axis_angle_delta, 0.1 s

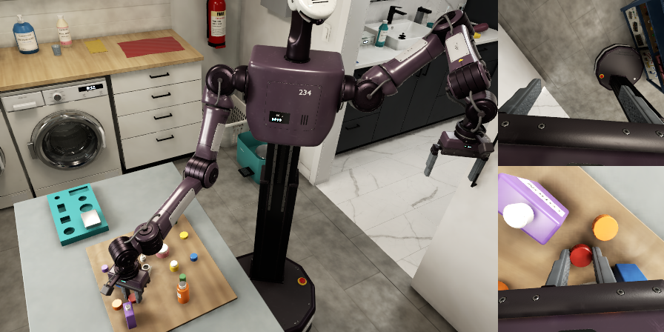R 533 -423 22, 0 0 -100, -20 -98 0, 30. L 309 451 451, 0 0 -100, 0 -100 0, 110. Base. Camera 1217 -49 1085, -80 -5 -60, -10 99 5

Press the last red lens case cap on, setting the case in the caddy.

right position: 0.0 -0.1 0.1; rotation: 0.51 -0.86 -0.06 0.1; gripper: 0.0
left position: 0.0 0.0 0.0; rotation: -0.87 -0.49 0.02 0.1
base: 0.0 0.0 0.0
